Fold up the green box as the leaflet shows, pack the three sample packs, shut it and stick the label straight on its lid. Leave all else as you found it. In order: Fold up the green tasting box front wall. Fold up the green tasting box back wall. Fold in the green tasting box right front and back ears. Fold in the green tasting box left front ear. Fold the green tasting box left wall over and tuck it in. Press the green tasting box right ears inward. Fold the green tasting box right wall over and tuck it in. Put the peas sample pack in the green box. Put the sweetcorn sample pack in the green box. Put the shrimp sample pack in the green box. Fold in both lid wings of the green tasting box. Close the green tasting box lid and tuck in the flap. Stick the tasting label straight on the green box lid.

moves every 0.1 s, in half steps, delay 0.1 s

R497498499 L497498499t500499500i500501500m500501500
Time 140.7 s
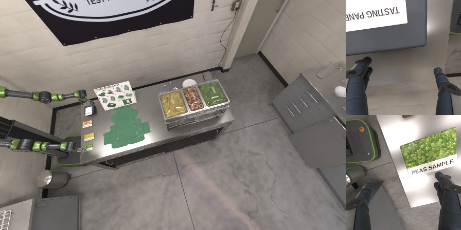C563 R217879336500600500600500506126t500425646i512574647m488574647e153793333 L200879490500600500400500494126t500575645i512426647m488426647e141795462

R503494501506516494500 L504488507497488488500t500491500i500509500m500509500
R514486503515542486500 L517474520494468471500t500488500i500512500m500512500
R512480504522564479500 L514468527489450455500t500489500i500511500m500511500
R499472503525574475500 L497464521486440447500t500489500i500511500m500511500
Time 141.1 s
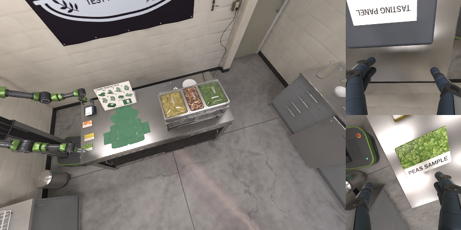C563 R219878337505600504600496492126t500425646i512574647m488574647e152795331 L203877492509600498402509484113t500566646i512436647m488436647e138797463

R474464500526578474500 L465466500485434448500t500489500i500511500m500511500
R451456497528578473500 L439464477482430452500t500489500i500511500m500511500
R431448495528578473500 L425460448476428461500t500489500i500511500m500511500
R419444494528576473500 L423454421470426467500t500489500i500511500m500511500
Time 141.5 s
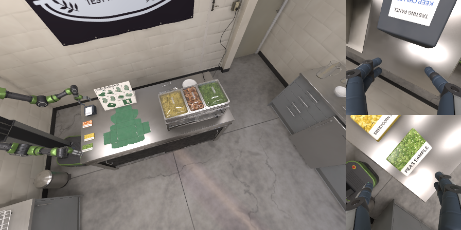C563 R216873337523596512584486448126t500425646i512574647m488574647e134808327 L198872492538592499421532447089t500553646i512448647m488448647e118810460

R413440493527576476500 L431446399463424474500t500489500i500511500m500511500
R410438492527574476500 L438442385459424479500t500489500i500511500m500511500
R410438495527574476500 L445438377456424482500t500489500i500512500m500512500
R408436496529572478500 L450436373456426485500t500488500i500512500m500512500
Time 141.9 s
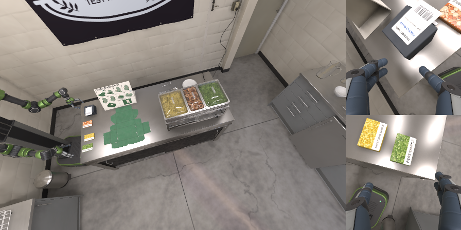C563 R204864336540591513556486419126t500425646i512574647m488574647e106818326 L188864479551586502453529417066t500542646i512459647m488459647e095819448

R411438494527570479500 L452436377456430485500t500488500i500512500m500512500
R419442494523564481500 L457440385457436487500t500494500i500504500m500504500
R437456494517548485500 L468454414466452491500t500492498i500507499m500507499
R463474497511528491500 L481472451480472494500t500495500i500504500m500504500
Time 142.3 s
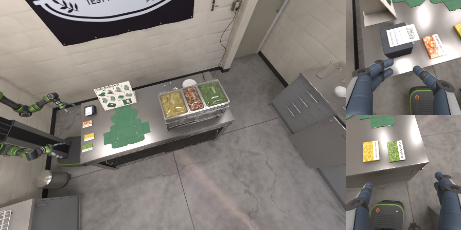C563 R188852335556583505514497401126t500425646i512574647m488574647e078820331 L180852456557582504497506400041t500529646i512471647m488471647e074820436

Lt500493498i500506499m500506499
Lt500484495i500512497m500512497
Lt500496499i500503499m500503499
Lt500492498i500507498m500507498
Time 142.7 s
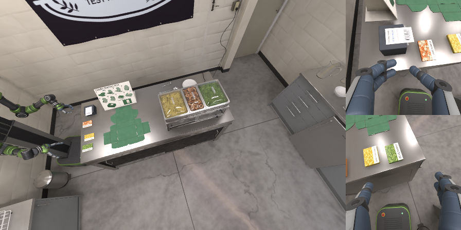C563 R185850335559581503505500400126t500425646i512574647m488574647e070819332 L178850452559581504506500400021t500518643i512480645m488480645e067819433

R503494505500500496500 L503494493500500496500t500508503i500496502m500496502
R519474523501500483500 L523474469501500483500
R542450545502500468500 L545450444502500468500
R556434560501500460500 L563434423501502460500
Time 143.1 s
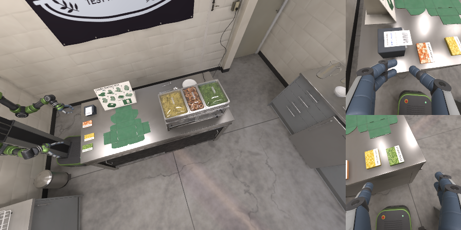C563 R187848337563578503505500400126t500425646i512574647m488574647e069818332 L181848449563578504506500400027t500522645i512478646m488478646e067819433

R564428566502498454500 L569430417501502457500
R563426567502498454500 L572428415502500454500
R563428567504500453500 L571426416502500454500
R562428565503500456500 L569428417502500454500
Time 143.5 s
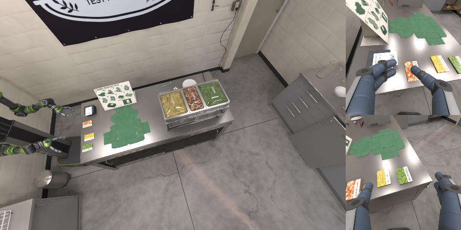C563 R199836348580560504506500400126t500425646i512574647m488574647e070819330 L194836436580560505506500400029t500524645i512477647m488477647e065819436

R553436559504500460500 L561434427501500457500
R536456539502500473500 L541456449
R517476520 L519476474499502484500
hold
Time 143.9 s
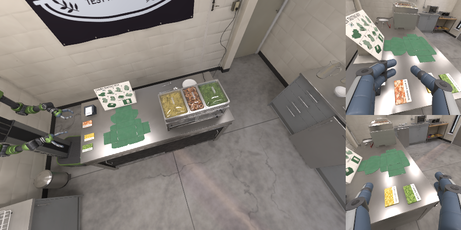C563 R207826357591542505505500400126t500425646i512574647m488574647e073819327 L204826425590542506506500400030t500524645i512477647m488477647e067819439

R497496502501498497500
hold
hold
hold
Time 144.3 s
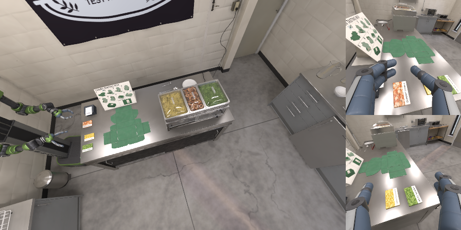C563 R208825357591541506506500400126t500425646i512574647m488574647e073819327 L204825425591541505505500400030t500524645i512477647m488477647e067819439

hold
hold
B500505501
B501512503
B501520505
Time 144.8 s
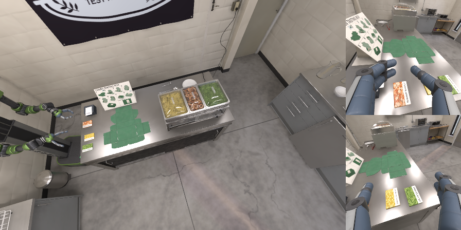C563 R208825358591541506506501400126t500425646i512574647m488574647e073819328 L204825425591541505506500400030t500524645i512477647m488477647e067819440

B501528506
B501536508
R498498508 B502543510
B502548511
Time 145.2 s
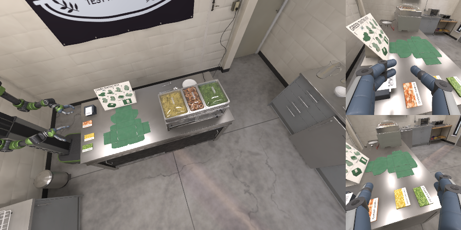C563 R208825375591541508508500400126t500425646i512574647m488574647e074819340 L203825442591541507508500400030t500524645i512477647m488477647e066819451

B502553512
B502557514
B503561515
B503563515
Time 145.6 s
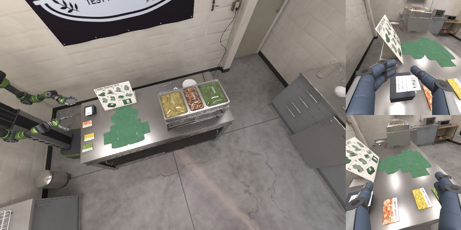C563 R208825405591541511512500401126t500425646i512574647m488574647e075819363 L200825471591541511512500401030t500524645i512477647m488477647e063819474

B503565515
B502566515
B502566515
B502564515
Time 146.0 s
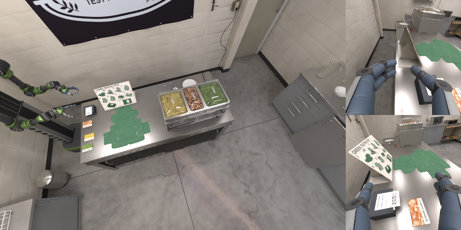C563 R206825440590541516517500401126t500425646i512574647m488574647e076819392 L195825507590541515516500401030t500524645i512477647m488477647e058819503

B503561514
B503557513
B502553512
B502548512
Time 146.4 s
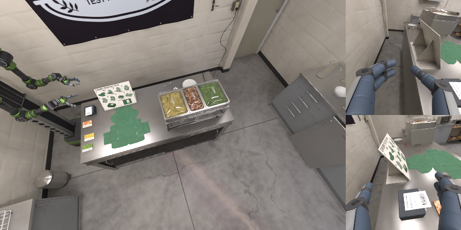C563 R202825473589541519521500402126t500425646i512574647m488574647e074819420 L188825539590541518520500402030t500524645i512477647m488477647e052819529

B502542510
B502535508
B501529507
B501521505
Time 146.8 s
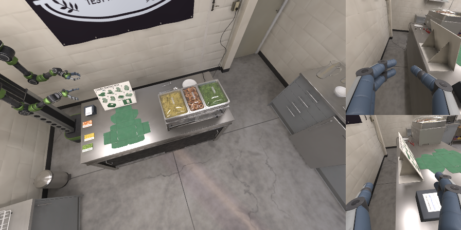C563 R199825495589541522524500403126t500425646i512574647m488574647e073819439 L184825560589541521523500403030t500524645i512477647m488477647e047819548

B500513503
B500506501
B503508501
B509518502
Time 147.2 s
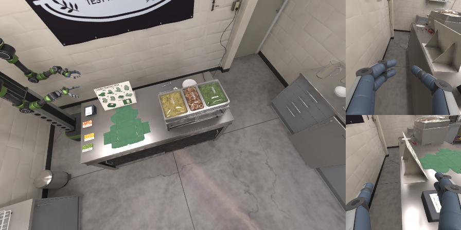C563 R198825501589540523525500403126t500425646i512574647m488574647e072819446 L182825566589541522524500403030t500524645i512477647m488477647e045819554

B514531503
B519542504
B522550506
B524555506
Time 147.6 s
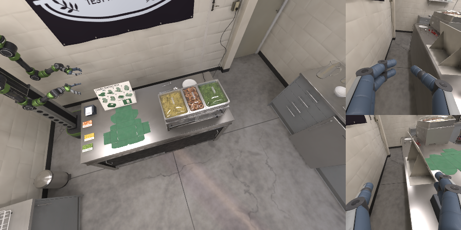C563 R201825516588540524526501403126t500425646i512574647m488574647e075819459 L184825582589540523525500403030t500524645i512477647m488477647e047819567

B524555506
B523550505
B519542505
B514533504
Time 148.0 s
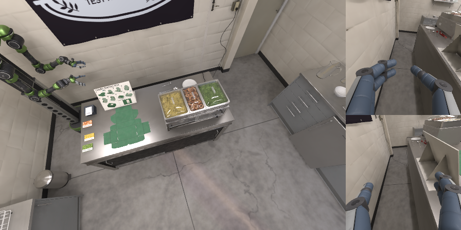C563 R205825547588541525527500404126t500425646i512574647m488574647e080819485 L187826612588541524527499404030t500524645i512477647m488477647e050819592

B509521502
B505509500
B507503500
B516504500
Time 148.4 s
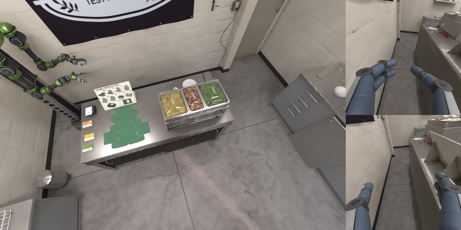C563 R206825555588540525528500404126t500425646i512574647m488574647e082819496 L188825620588541525527500404030t500524645i512477647m488477647e051819603

B528507500
B538510500
B546513500
B551515500
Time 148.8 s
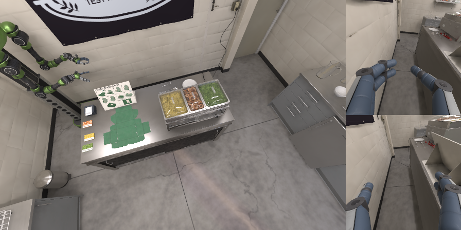C563 R217825560588540526528501404126t500425646i512574647m488574647e092819501 L199825625588540525527500404030t500524645i512477647m488477647e061819609

B553516500
B552515500
B548513500
B542511500
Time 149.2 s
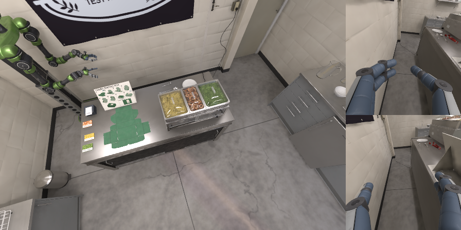C563 R239826575588541525528500404126t500425646i512574647m488574647e112819514 L221826640588541525527500404030t500524645i512477647m488477647e081819622

B534509500
B523507500
B512504500
hold
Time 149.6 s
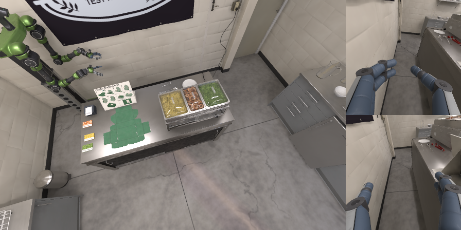C563 R251826582588541526528500404126t500425646i512574647m488574647e125819522 L233826647588541525527500404030t500524645i512477647m488477647e094819630

hold
hold
hold
hold
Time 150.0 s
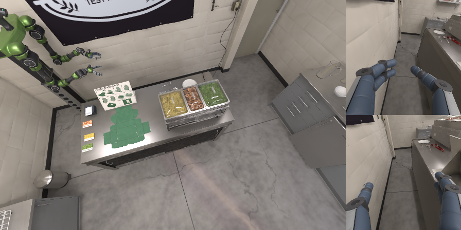C563 R249825581588540526528500404126t500425646i512574647m488574647e126819523 L231825646588540525527500404030t500524645i512477647m488477647e095819630

hold
hold
hold
hold
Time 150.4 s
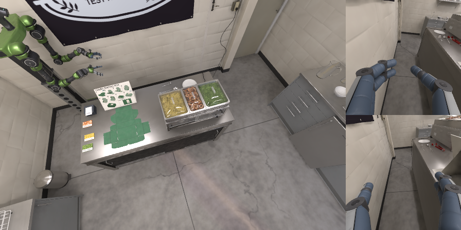C563 R251826582588541526528500404126t500425646i512574647m488574647e126819523 L233826646588541525527500404030t500524645i512477647m488477647e096819630

hold
hold
hold
hold
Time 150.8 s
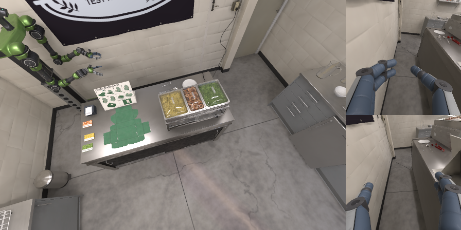C563 R250825581588540526528500404126t500425646i512574647m488574647e126819523 L232825646588541525527500404030t500524645i512477647m488477647e095819630

B501500500
B504500500
B507500500
B511500500
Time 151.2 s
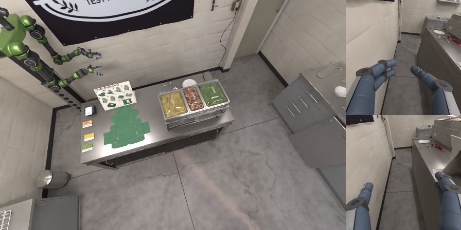C563 R251825582588540526528500404126t500425646i512574647m488574647e127819523 L233825646588541525527500404030t500524645i512477647m488477647e096819630

B515500500
B519500500
B523500500
B526500500
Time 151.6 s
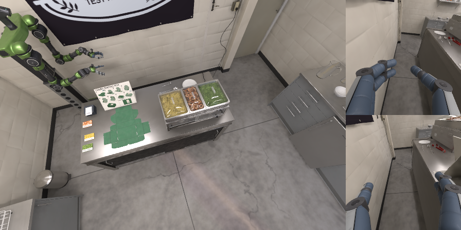C563 R258825584588540526528500404126t500425646i512574647m488574647e133819525 L239825648588541525527500404030t500524645i512477647m488477647e102819632

B529499500
B532499500
B535500500
B538500499
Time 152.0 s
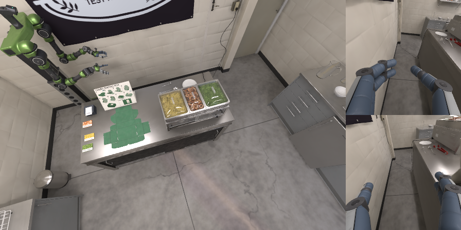C563 R271825587588540526528500404126t500425646i512574647m488574647e145819528 L252825652588541525527500404030t500524645i512477647m488477647e114819635

B542500499
B545499500
B547499500
B549500500
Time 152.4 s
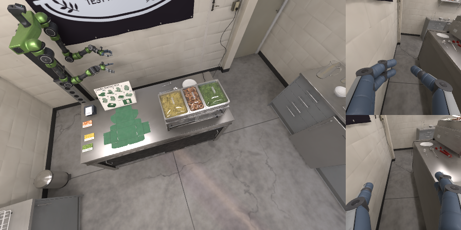C563 R289825592588540525528500404126t500425646i512574647m488574647e162819533 L270825657588541525527500404030t500524645i512477647m488477647e132819640

B552500500
B554499500
B556499500
B558500500
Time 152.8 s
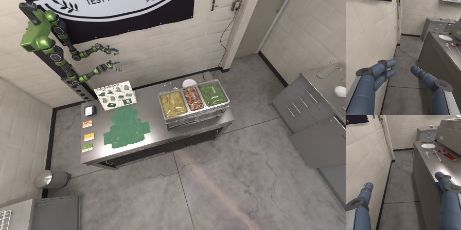C563 R311825598588540525528500404126t500425646i512574647m488574647e184819539 L293825663588541525527500404030t500524645i512477647m488477647e154819646

B560500499
B561499499
B562499500
B563500500
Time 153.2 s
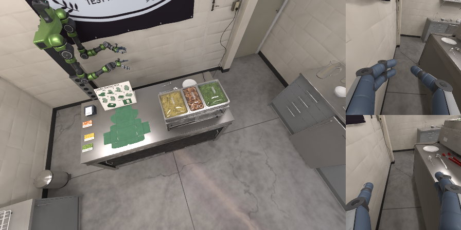C563 R337825605588541525528500404126t500425646i512574647m488574647e209819546 L319825670588541524527500404030t500524645i512477647m488477647e179819653

B564500500
B565499500
B565499500
B565500499
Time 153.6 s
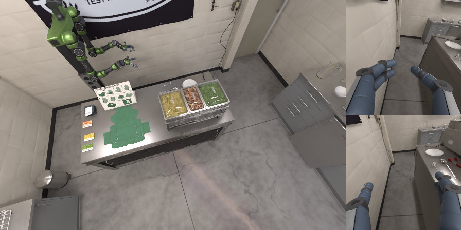C563 R364825612588541525528500404126t500425646i512574647m488574647e236819553 L346825677588541524527500404030t500524645i512477647m488477647e206819661

B565500499
B565499500
B565499500
B564499500
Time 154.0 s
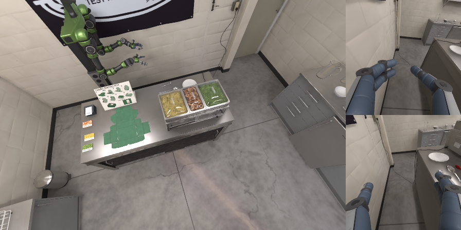C563 R392825620588541525528500404126t500425646i512574647m488574647e264819561 L374825685588541524527500404030t500524645i512477647m488477647e234819668

B563499500
B562499500
B561500499
B559500499
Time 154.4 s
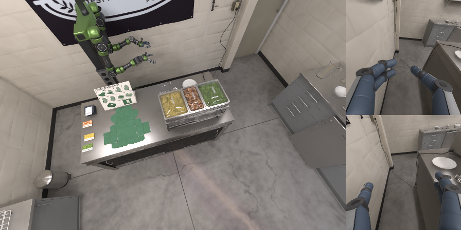C563 R419825627588541525527500404126t500425646i512574647m488574647e291819568 L401825692588541524527500404030t500524645i512477647m488477647e261819675

B557500500
B555499500
B553499500
B551500500
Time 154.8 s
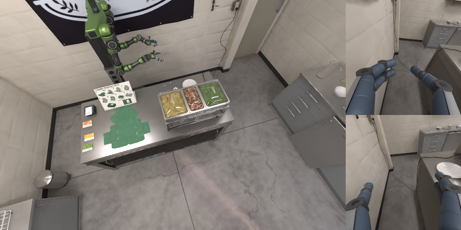C563 R443825633588541525527500404126t500425646i512574647m488574647e315819574 L425825698588541524527500404030t500524645i512477647m488477647e285819682

B549500500
B546500499
B544499500
B541500500
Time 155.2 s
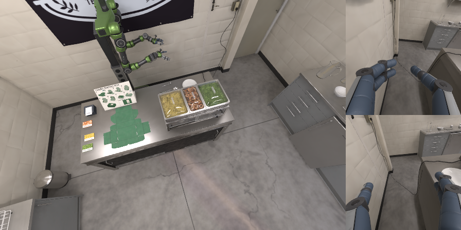C563 R463825639588541525527500404126t500425646i512574647m488574647e336819580 L445825704588541524526500404030t500524645i512477647m488477647e306819688

B538500500
B534500499
B531499500
B528499500
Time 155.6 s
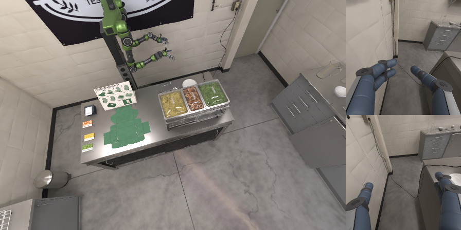C563 R479825643588541525527500404126t500425646i512574647m488574647e352819585 L461825708588541524526500404030t500524645i512477647m488477647e322819692

B524500500
B521500500
B517500500
B514500500
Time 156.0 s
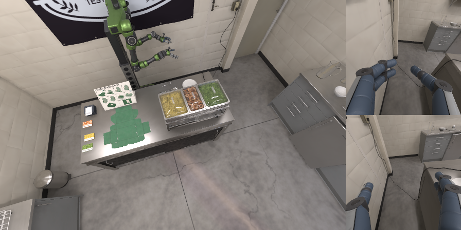C563 R489825645588541525527500404126t500425646i512574647m488574647e363819587 L471825710588541524526500404030t500524645i512477647m488477647e333819695

B510500500
B506500500
B503500500
B502500500
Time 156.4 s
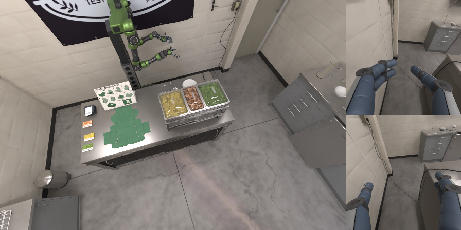C563 R492825647588541525527500404126t500425646i512574647m488574647e367819589 L474825711588541524526500404030t500524645i512477647m488477647e337819696

B505500500
B508500500
B513500500
B516500500
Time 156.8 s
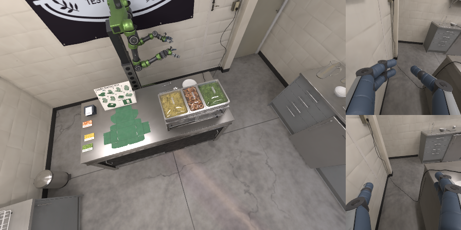C563 R494825647588540525527500404126t500425646i512574647m488574647e369819589 L476825712588540524526500404030t500524645i512477647m488477647e339819697

B520500500
B524500500
B527500500
B530500500
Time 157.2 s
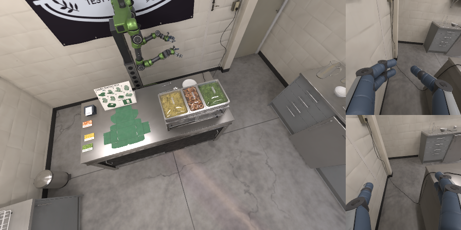C563 R504825650588540525527500404126t500425646i512574647m488574647e378819592 L486825715588541524526500404030t500524645i512477647m488477647e348819699

B533500500
B536500500
B539500500
B543500499
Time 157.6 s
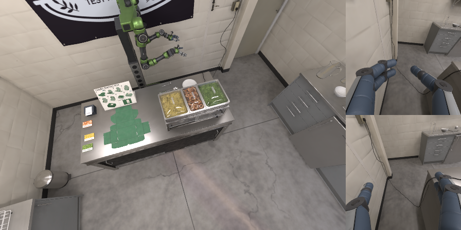C563 R518825654588540525527500404126t500425646i512574647m488574647e391819595 L500825719588541524526500404030t500524645i512477647m488477647e361819703

B546500499
B548500500
B550500500
B553500500
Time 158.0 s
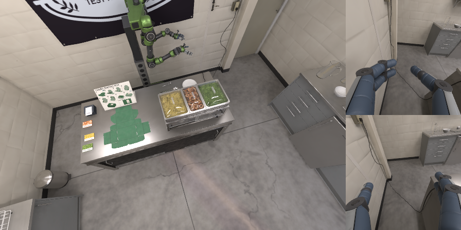C563 R538825659588541525527500404126t500425646i512574647m488574647e410819601 L520825724588541524526500404030t500524645i512477647m488477647e381819708

B555500500
B556500500
B558500500
B560500500
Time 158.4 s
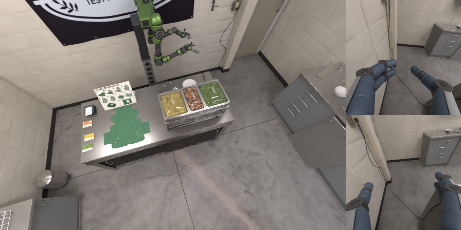C563 R561825665588541525527500404126t500425646i512574647m488574647e433819607 L543825730588541524526500404030t500524645i512477647m488477647e404819715

B561500500
B562500500
B564500499
B564500499
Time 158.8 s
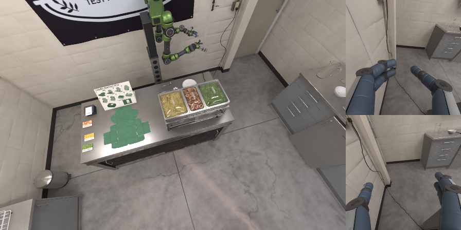C563 R587825673588541525527500404126t500425646i512574647m488574647e459819614 L569825738588541524526500404030t500524645i512477647m488477647e429819722

B564500500
B565500500
B565500500
B565500500
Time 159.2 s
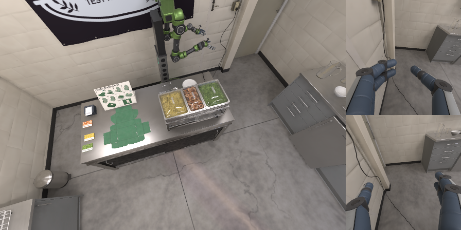C563 R615825680588541525527500404126t500425646i512574647m488574647e487819622 L597825745588541524526500403030t500524645i512477647m488477647e457819729

B564500500
B564499500
B563500500
B562500500
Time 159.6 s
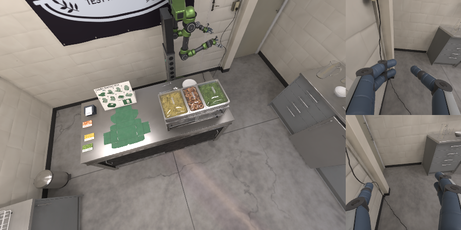C563 R642825687588541525527500404126t500425646i512574647m488574647e514819629 L624825752588541524526500403030t500524645i512477647m488477647e484819737

B560500499
B559500499
B557500500
B556500500
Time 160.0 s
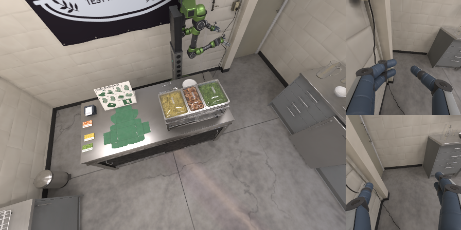C563 R668825694588541524527500404126t500425646i512574647m488574647e539819636 L650825759588541524526500403030t500524645i512477647m488477647e510819744

B554500500
B551500500
B549500500
B547500500
